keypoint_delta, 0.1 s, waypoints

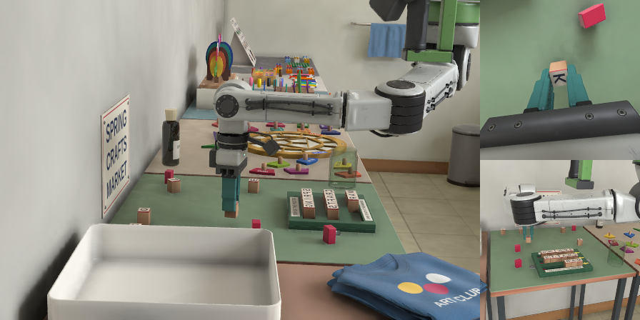R -5 458 1494, 0 100 -1, -19 -1 -98, 24. Base. Camera 508, 1 24 97, 100 -3 0

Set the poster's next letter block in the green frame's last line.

R524485506494500479509501524 B500500500
